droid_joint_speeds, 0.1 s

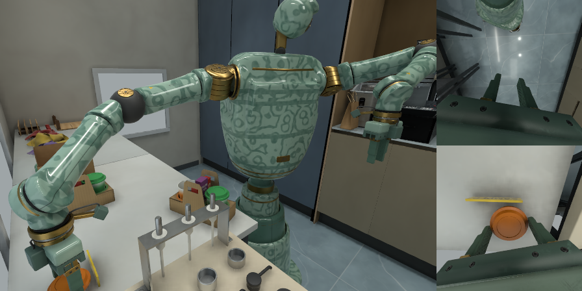R joints 69 73 -92 49 124 -76 48, 384 -678 36, -1 -1 -100, 81 59 -1, 78. L joints 126 46 -127 132 117 -78 107, 357 199 197, 0 0 -100, -10 99 0, 35. Torso joints 341. Base. Camera 816 -496 456, -90 31 -32, 32 95 1

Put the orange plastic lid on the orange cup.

[0.35, 0.62, 0.08, 1.17, -0.28, -0.37, 1.00, 0.31, 0.00, 0.00, 0.00, 0.01, 0.00, 0.00, 0.01, 0.68, 0.000, 0.000, 0.000, 0.00]
